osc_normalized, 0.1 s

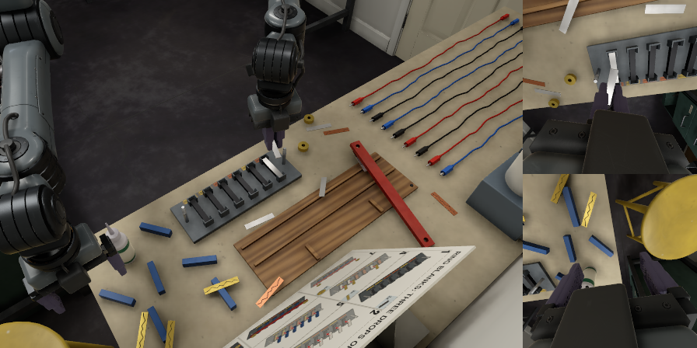R 407 -312 103, 0 0 -100, 15 -99 0, 94. L 269 108 92, -1 1 -100, -20 -98 -1, 11. Base. Camera 747 -177 710, -53 28 -80, 47 88 0

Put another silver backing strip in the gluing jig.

[0.000, 0.000, 0.000, 0.000, 0.000, 0.000, -1.00, 0.023, -0.073, -0.057, -0.003, -0.002, 0.160, 1.00, 0.000, 0.000, 0.000]
